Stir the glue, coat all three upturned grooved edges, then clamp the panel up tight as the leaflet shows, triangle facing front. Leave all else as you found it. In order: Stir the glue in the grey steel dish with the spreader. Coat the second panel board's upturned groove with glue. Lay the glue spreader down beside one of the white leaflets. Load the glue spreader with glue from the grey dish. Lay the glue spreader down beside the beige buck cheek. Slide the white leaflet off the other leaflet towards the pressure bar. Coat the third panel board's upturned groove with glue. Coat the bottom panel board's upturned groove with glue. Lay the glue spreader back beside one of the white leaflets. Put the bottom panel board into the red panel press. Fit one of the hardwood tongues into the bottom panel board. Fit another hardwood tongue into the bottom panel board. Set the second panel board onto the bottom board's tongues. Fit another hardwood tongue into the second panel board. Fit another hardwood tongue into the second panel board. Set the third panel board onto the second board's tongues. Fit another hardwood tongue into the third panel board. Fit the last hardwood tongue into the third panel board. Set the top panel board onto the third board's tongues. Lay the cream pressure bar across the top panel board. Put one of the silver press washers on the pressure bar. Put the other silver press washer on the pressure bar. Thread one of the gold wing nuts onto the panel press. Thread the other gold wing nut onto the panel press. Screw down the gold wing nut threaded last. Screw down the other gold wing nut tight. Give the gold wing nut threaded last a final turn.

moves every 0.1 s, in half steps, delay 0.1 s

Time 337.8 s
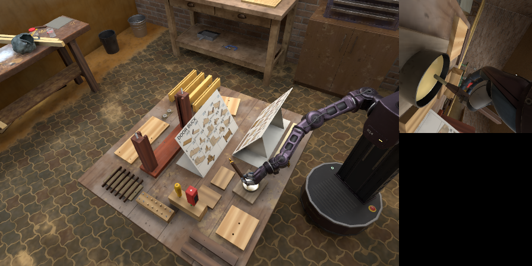C550 R534784406413541528466492406008t510530603i521550604m501552604r492534548l484530549e623745463

R548498502
R544498523
R525498542
R502498549
R477498539
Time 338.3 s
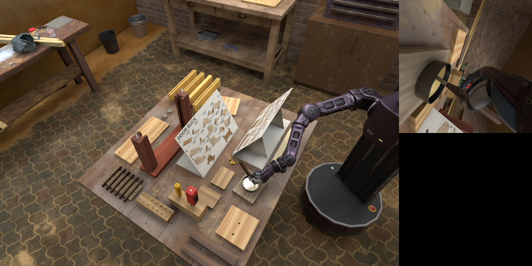C550 R543784410413541527467492406008t510530603i521550604m501552604r492534548l484530549e620741472

R460500523
R455500496
R462498474
R483498457
R504498451
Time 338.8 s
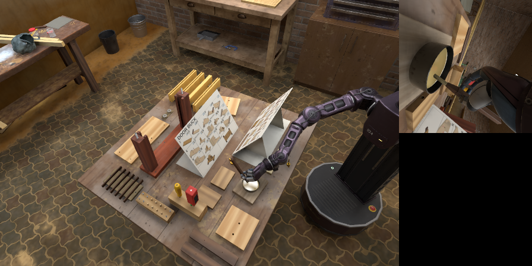C550 R533784411413541528466492406008t510530603i521550604m501552604r492534548l484530549e621744469

R529498458
R544498476e495484509
R548496502e485472543
R542498524e483470554
R516498535e486486546
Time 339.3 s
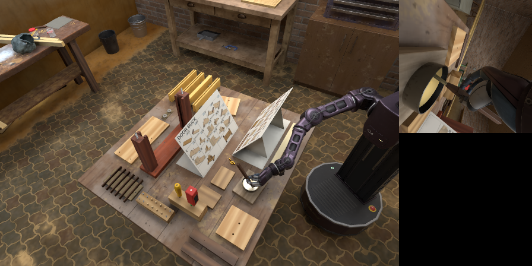C550 R541784405413541528466492406008t510530603i521550604m501552604r492534548l484530549e622743466

R492498533e492496529
R485500521
hold
hold
hold
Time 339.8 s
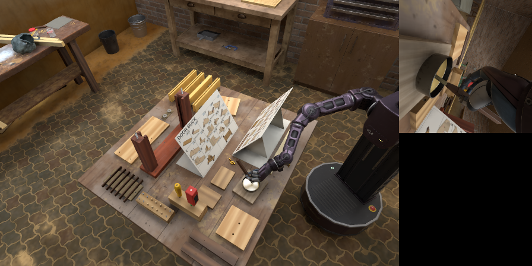C550 R540784411413541528466492406008t510530603i521550604m501552604r492534548l484530549e620741473

R503476501
R503454501
R504442500
R509442501
R530442511
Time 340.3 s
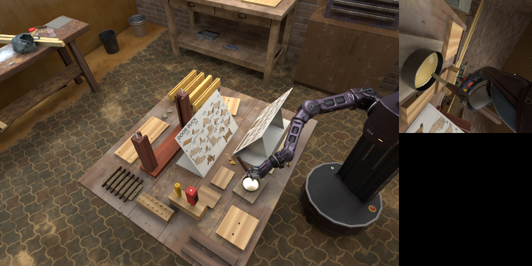C550 R540774411413541528466492406008t510530603i521550604m501552604r492534548l484530549e619735475

R555440525e497442557
R575440537e500436571
R580446539
R556466527
R523486510
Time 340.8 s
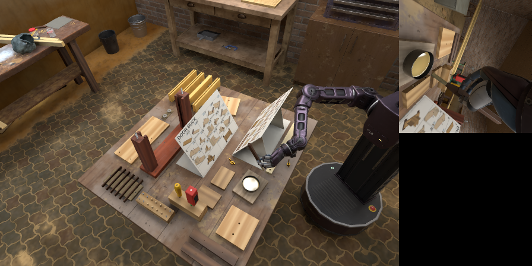C550 R555761419413541527467492406008t510530603i521550604m501552604r492534548l484530549e619723490

hold
hold
hold
R504496500
R504490499e500490500
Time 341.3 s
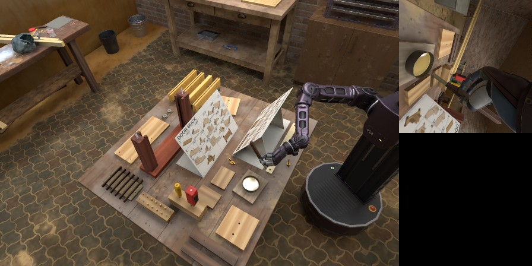C550 R556761419413541528466492406008t510530603i521550604m501552604r492534548l484530549e619722490

R502480499e500480500
R502470499e500470500
R504460499e501462502
R504450499e501454502
R504442499e501448502
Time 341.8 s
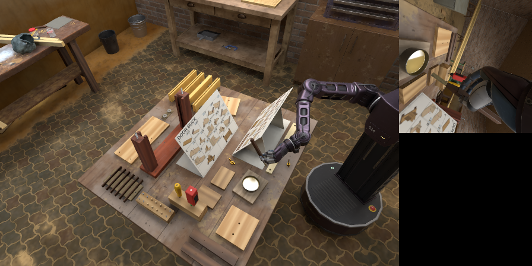C550 R556753419413541528466492406008t510530603i521550604m501552604r492534548l484530549e619715490

R502442499e501446502
R502446499e501448502
R502448499e501450502
R504448499e501452502
R504454499e501456502
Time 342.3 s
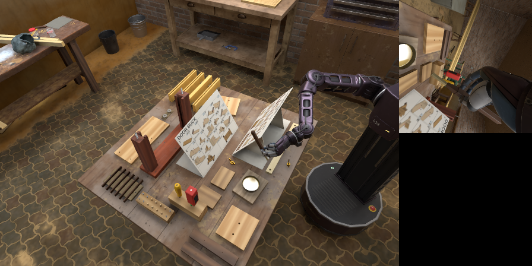C550 R556741419413541528466492406008t510530603i521550604m501552604r492534548l484530549e619704490

R502458499e500460500
R502460499e500460500
R504458499e500460500
R504458499e501460502
R504460499e501462502
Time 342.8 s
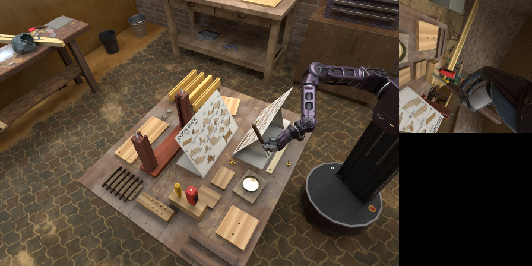C550 R556729419413541528466492406008t510530603i521550604m501552604r492534548l484530549e620691490

R502462499e501462502
R502464499e498464501
R502454499e499458503
R504452499e501454502
R504454499e501456502
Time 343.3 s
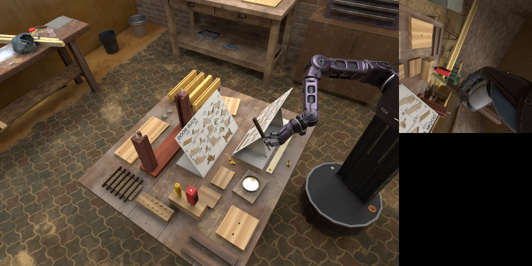C550 R555719419413541528466492406008t510530603i521550604m501552604r492534548l484530549e619681490

R504458499e500458500
R502454499e501456502
R504458499e501458502
R504458499e500460500
R504458499e501460502
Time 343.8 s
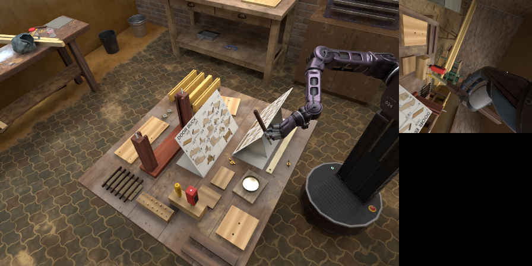C550 R556709419413541528466492406008t510530603i521550604m501552604r492534548l484530549e620671490

R504462499e501462502
R504464499e498464501
R504464499e498462501
R502468499e498464501
R502478499e500474500
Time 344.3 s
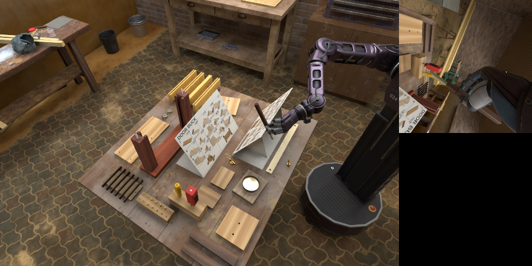C550 R556701419413541528466492406008t510530603i521550604m501552604r492534548l484530549e619663490

hold
R504496499
hold
hold
hold
B496497502
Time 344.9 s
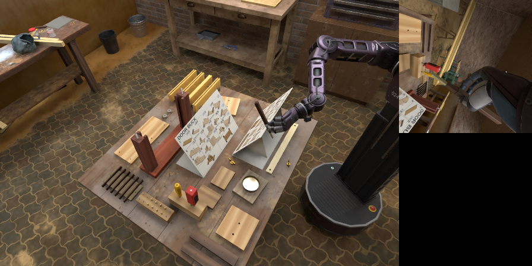C550 R556699419413541528466492406008t510530603i521550604m501552604r492534548l484530549e619660490

B488491507
B479484512
B471478517
B463472521
B457467525
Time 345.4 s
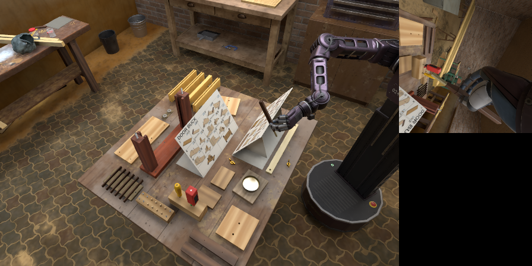C550 R563699423412541524470492405008t510530603i521550604m501552604r492534548l484530549e625660498

B453463528
B450460531
B448459532
B446458532
B448459530
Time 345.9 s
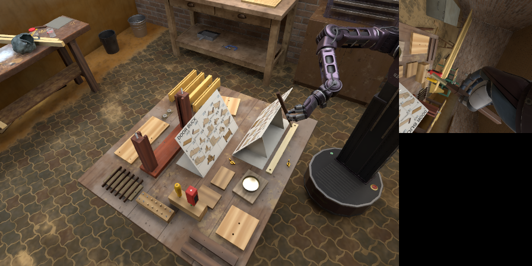C550 R582699435410541514481492402008t510530603i521550604m501552604r492534548l484530549e636660517

B451461529
B455465527
B461470523
B467475519
B476481514
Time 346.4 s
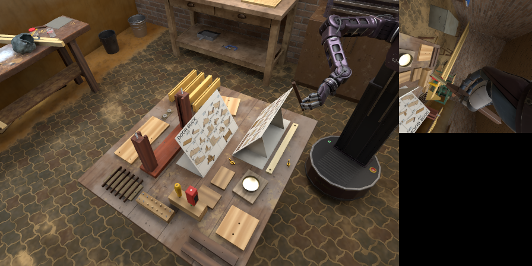C550 R599699449409541505491492401008t510530603i521550604m501552604r492534548l484530549e644660534

B484488510
hold
hold
hold
hold
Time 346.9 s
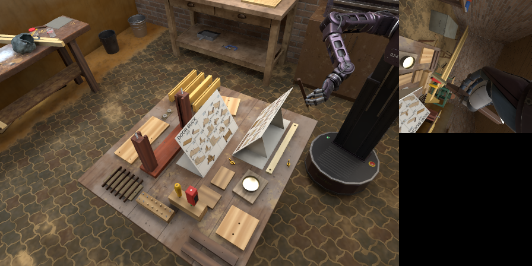C550 R603699452409541503493492401008t510530603i521550604m501552604r492534548l484530549e645660537

hold
hold
hold
hold
hold
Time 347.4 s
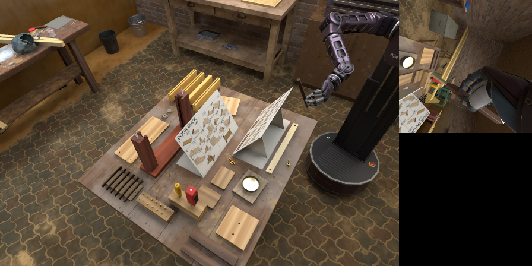C550 R602699452409541503493492401008t510530603i521550604m501552604r492534548l484530549e645660537

hold
hold
hold
B500498501
B499495502
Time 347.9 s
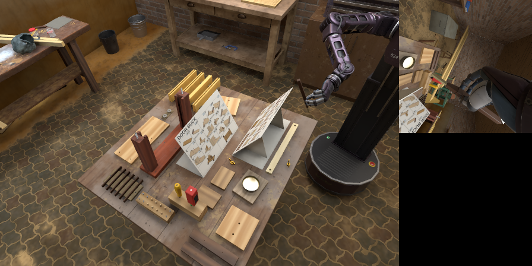C550 R602699452409541503493492401008t510530603i521550604m501552604r492534548l484530549e645660537

B499491504
B498487506
B497483508
B497479510
B497475512
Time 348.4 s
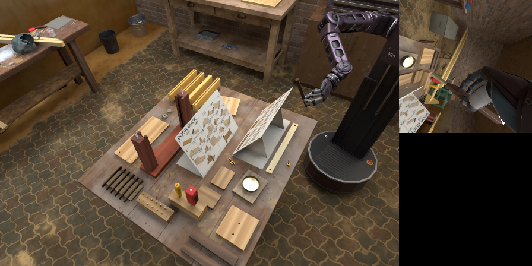C550 R601699453409541502495492400008t510530603i521550604m501552604r492534548l484530549e642660540

B496471513
B495467515
B495464517
B495461518
B495458519
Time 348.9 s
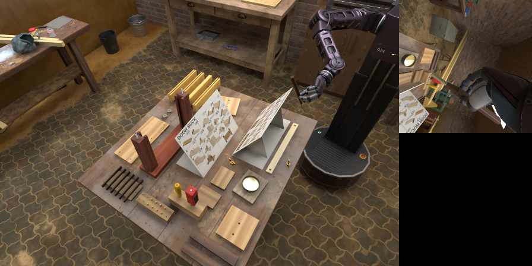C550 R597699459409541497500492400008t510530603i521550604m501552604r492534548l484530549e633660547

B494454521
B494452523
B493449524
B493447524
B493444526
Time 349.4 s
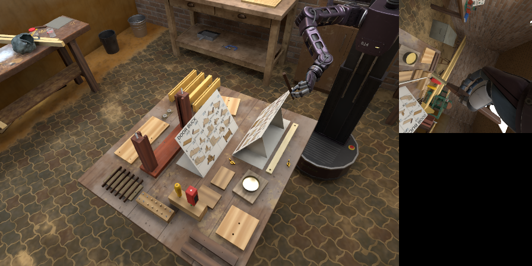C550 R588699468409541489509492401008t510530603i521550604m501552604r492534548l484530549e615660560

B493441527
B493439528
B492439528
B492437529
B492435530
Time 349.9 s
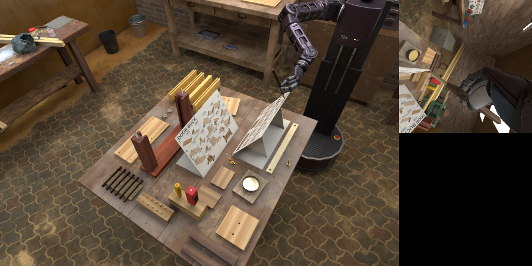C550 R579699476411541481518492402008t510530603i521550604m501552604r492534548l484530549e599660570

B492434531
B492433531
B492432531
B492432532
B492432532
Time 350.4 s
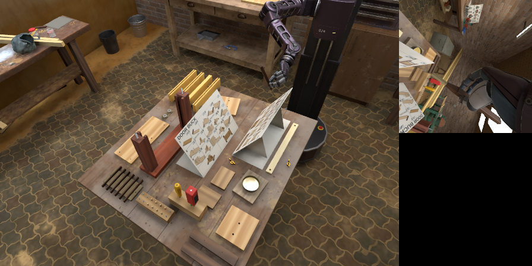C550 R565699486414541470530492405008t510530603i521550604m501552604r492534548l484530549e571660582

B492432531
B492433531
B492433531
B492435530
B492435530
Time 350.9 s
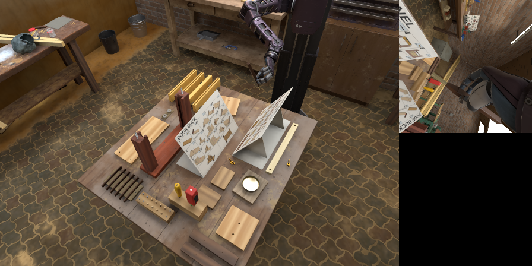C550 R552699494418541460541492409008t510530603i521550604m501552604r492534548l484530549e546660589

B492437529
B492438529
B493440528
B493442527
B493445525
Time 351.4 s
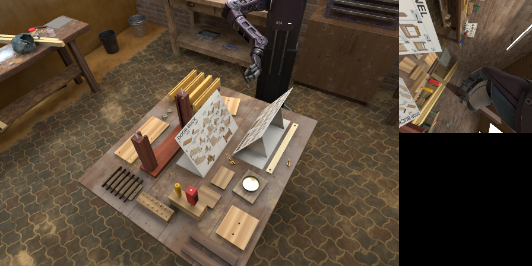C550 R538699499423541451550492414008t510530603i521550604m501552604r492534548l484530549e523660594

B493446525
B493449524
B494452522
B494455521
B495459519
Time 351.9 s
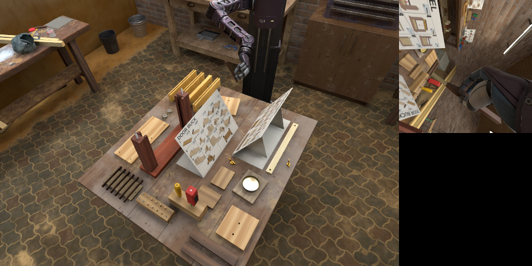C550 R527699503428541445558492419008t510530603i521550604m501552604r492534548l484530549e504660595

B495462518
B495465516
B495468515
B496472513
B497476511
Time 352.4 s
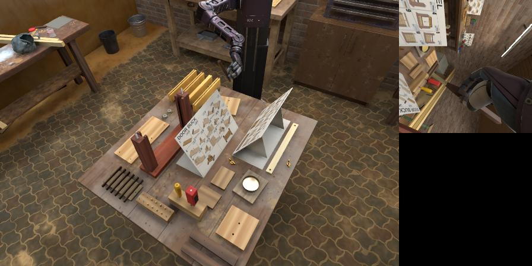C550 R519699504431541440563492422008t510530603i521550604m501552604r492534548l484530549e491660596

B497479509
B498483508
B498487506
B499492504
B499496502
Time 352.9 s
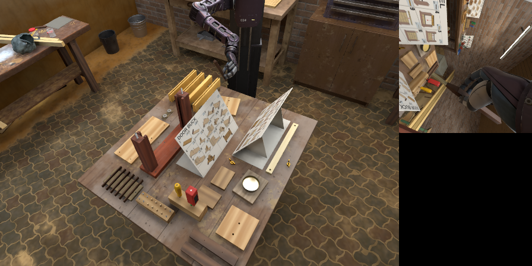C550 R515699505433541438565492424008t510530603i521550604m501552604r492534548l484530549e485660595

hold
hold
hold
hold
R494524539503498497500
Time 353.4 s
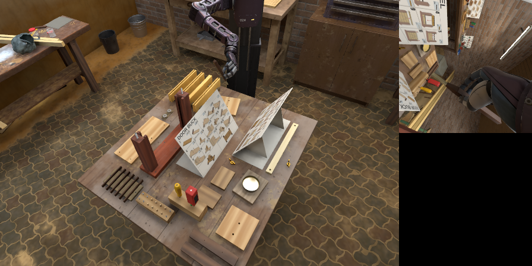C550 R515699505433541438565492425008t510530603i521550604m501552604r492534548l484530549e484660596

R487550576506498493500
R482566600507496491500
R482568600507496491500e442526538
R485570597508496493500
R488572593508496493500
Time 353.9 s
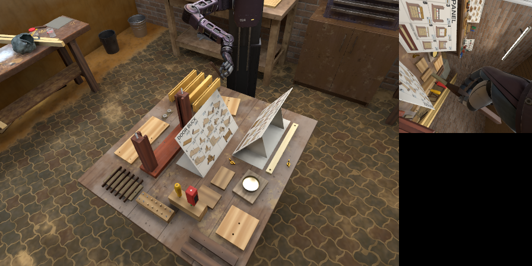C550 R511710522437547438567492426008t510530603i521550604m501552604r492534548l484530549e473664602

R488574593506498493500
R483576593504498494500
R483578593504498494500
R485578590504498494500
R489578591502498495500e463568554
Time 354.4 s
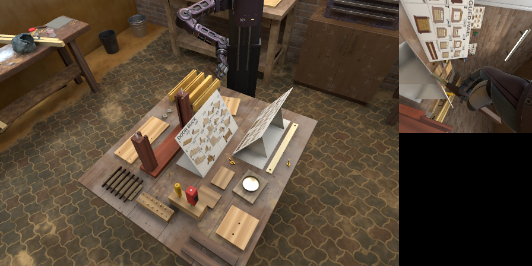C550 R507731547442554439568491427008t510530603i521550604m501552604r492534548l484530549e460678614

R489576591503498497500e466574561
R488572593506498498500e470568566
R489568597507498497500e472556569
R493562600509496494500e476544570
R495558601510496494500e478534569
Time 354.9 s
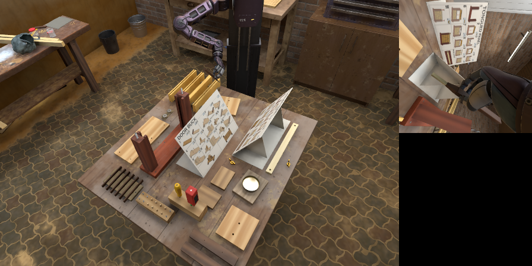C550 R503750570445559440569491428008t510530603i521550604m501552604r492534548l484530549e453694630

R496556603512496491500e478526574
R499552604513494490500
R499550606513494488500
R502550601513494488500
R500550569510496492500e498514538
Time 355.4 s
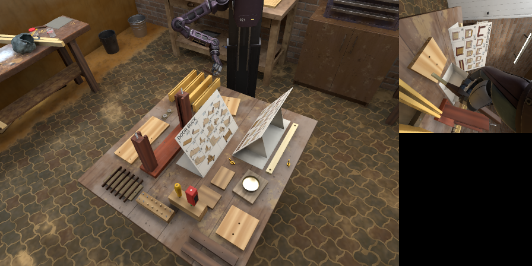C550 R503762593453568444572493431008t510530603i521550604m501552604r492534548l484530549e450698643

R502548536
R502532510
R503514501502500499500
hold
hold
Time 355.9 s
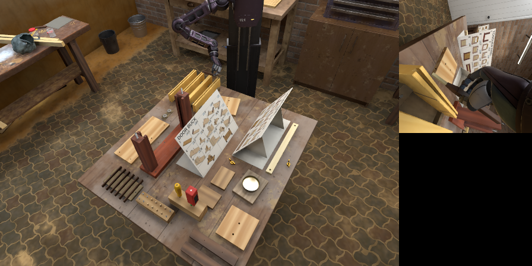C550 R503771603456572446573493432008t510530603i521550604m501552604r492534548l484530549e450702648

hold
hold
R503500497
hold
R503500497
hold
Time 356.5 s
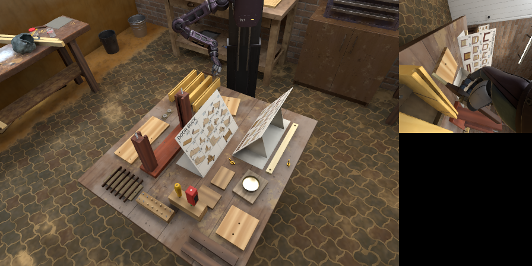C550 R503772603456572446573493432008t510530603i521550604m501552604r492534548l484530549e450701647

R502500499
hold
R502502499
R502510499498500501500
R503520501
R503526501
R499524496497500499500
R487516477
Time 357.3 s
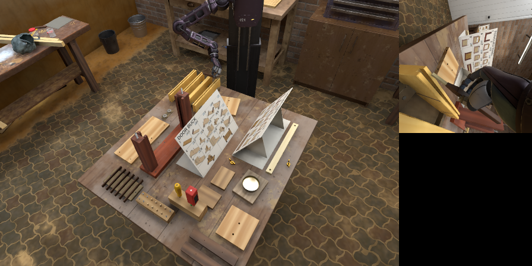C550 R503776603456572446573492432008t510530603i521550604m501552604r492534548l484530549e451704646

R472506457
R462500442
R460498438
R459500437
R456500434
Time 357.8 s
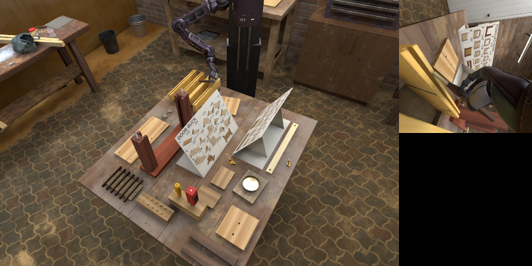C550 R495777591457572445573491432008t509530603i521549604m501552605r492534548l484530549e450700645

R454500428
R450498423e500484478
R445498417
R443498413
R443500411
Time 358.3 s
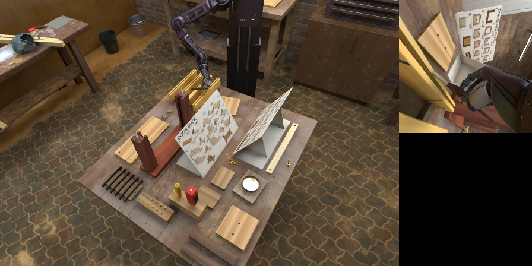C550 R483777574457571445573491432008t509530603i521549604m501552605r492534548l484530549e450697642

R441500412
R445498417
R448496424
R455498430
R460500438
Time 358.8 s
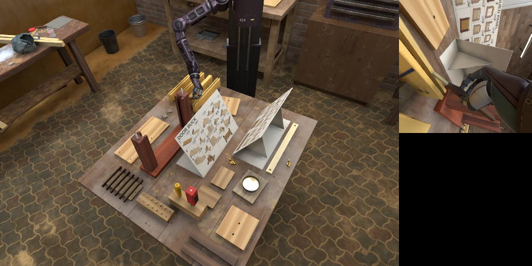C550 R468777551457572445573491432008t509530603i521549604m501552605r492534548l484530549e453699633

R471498454e516514476
R487498479e508504488
R512496513
R531500544
R541498559
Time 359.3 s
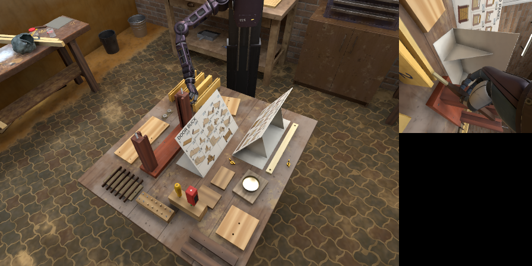C550 R463777544457572445573491432008t508531603i521549604m501552605r492534548l484530549e455701631

R545500564
R545500564
R545500564
R544500562
R544500562
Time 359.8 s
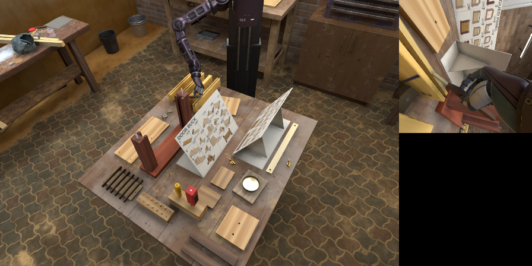C550 R474777560457571445573491432008t508531603i521549604m501552605r492534548l484530549e451697638

R542500563e494498517
R545502564e495498515
R544500562
R545500564
R542500563
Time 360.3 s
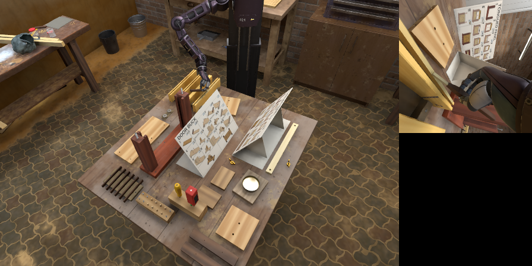C550 R484777575457571445573491432008t508531603i521549604m501552605r492534548l484530549e449697643

R544500562
R544500562
R544500562
R544502562
R544502562e507520501
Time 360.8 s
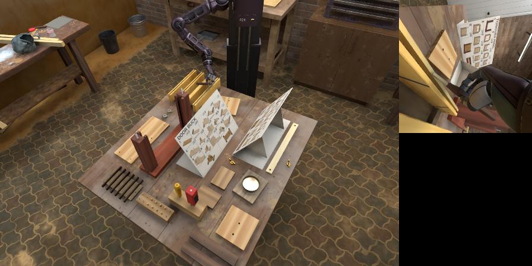C550 R493777589457571445573491432008t508531603i521549604m501552605r492534548l484530549e450700645

R544500562e508522499
R540500557
R528500538
hold
hold
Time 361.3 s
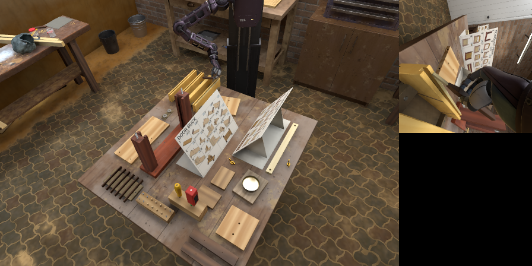C550 R503777603457571445573491432008t508531603i521549604m501552605r492534548l484530549e451705646

R503500501
hold
R496500489
R481500464
R468500446
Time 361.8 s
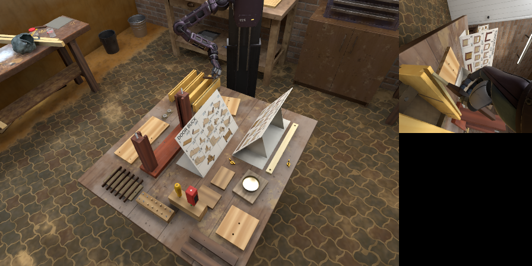C550 R502777601457571445573491432008t508531603i521549604m501552605r492534548l484530549e451705646

R462500438
R459500437501500502500
R458498433
R455498432
R451500425e499482481
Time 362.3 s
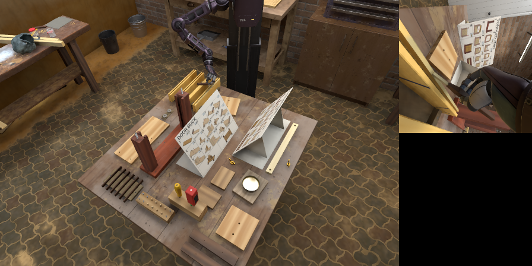C550 R492777586456571445573492432008t508531603i521549604m501552605r492534548l484530549e450700645

R448500419
R446498414
R443498411
R441498412
R442498414
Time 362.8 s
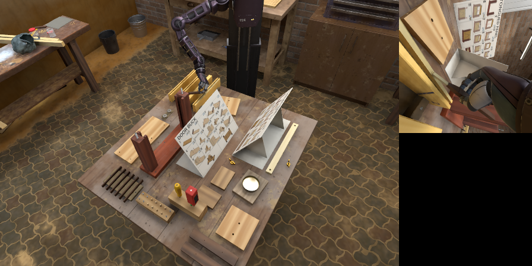C550 R478777565457572445573492432008t508531603i521549604m501552605r492534548l484530549e450697639

R446498420
R453498426e517512467
R456500434e519514467
R465498445
R478498466
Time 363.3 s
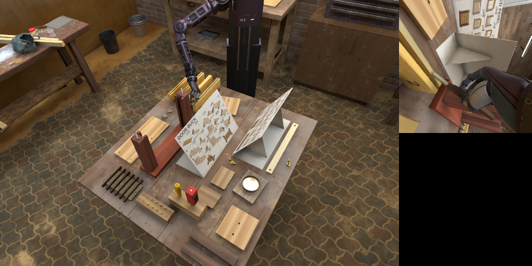C550 R464777544457572445573492432008t508531603i521549604m501552605r492534548l484530549e455700630

R499498496
R521498530
R539498553
R544500562
R545500564
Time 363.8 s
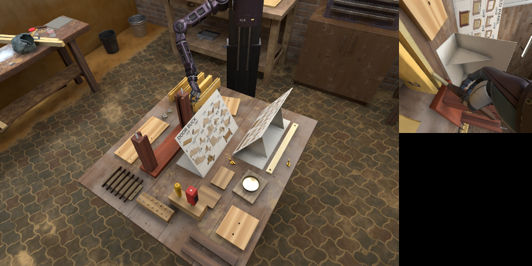C550 R468777551456571445573492432008t508531602i521549604m501552605r492534548l484530549e453698633

R545500564
R544500562
R544500562
R544500562e492496518
R542500563e493496516
